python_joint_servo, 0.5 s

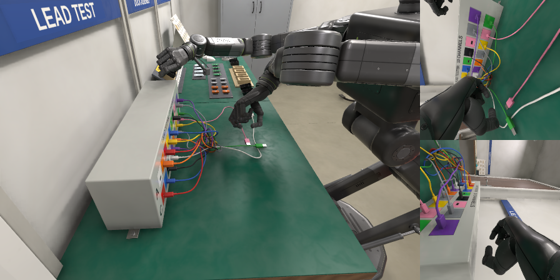R joints 78 37 -64 64 135 -35 -119, 730 -151 184, 83 31 -47, -13 92 37, 6, tips 17 32 106, 18 62 108, 6 43 74, -10 40 66, -21 39 59. L joints 101 1 -108 104 58 -110 89, 435 20 55, 2 58 -82, -100 2 -1, 14, tips 17 -26 106, 17 -68 108, 7 -44 75, -10 -40 66, -22 -39 60. Torso joints 222. Base. Camera 572 622 431, -2 -83 -56, -100 4 -2
right.servo_j([1.368, 0.651, -1.120, 1.121, 2.357, -0.603, -2.078])
right.gripper.move(0.006)
right.move_thumb(0.017, 0.032, 0.106)
right.move_index(0.018, 0.062, 0.108)
right.move_middle(0.006, 0.043, 0.074)
right.move_ring(-0.010, 0.040, 0.066)
right.move_little(-0.021, 0.039, 0.059)
left.servo_j([1.771, 0.010, -1.886, 1.820, 1.020, -1.913, 1.558])
left.gripper.move(0.014)
left.move_thumb(0.017, -0.026, 0.106)
left.move_index(0.017, -0.068, 0.108)
left.move_middle(0.007, -0.044, 0.075)
left.move_ring(-0.010, -0.040, 0.066)
left.move_little(-0.022, -0.039, 0.060)
torso.move(0.222)
base.move(0.000, 0.000, 0.000)

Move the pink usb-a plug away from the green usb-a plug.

right.servo_j([1.366, 0.649, -1.119, 1.119, 2.358, -0.604, -2.081])
right.move_thumb(0.017, 0.031, 0.107)
right.move_middle(0.006, 0.043, 0.073)
left.servo_j([1.700, -0.029, -1.929, 1.762, 1.011, -1.915, 1.631])
left.gripper.move(0.015)
left.move_thumb(0.018, -0.026, 0.106)
left.move_little(-0.021, -0.039, 0.060)
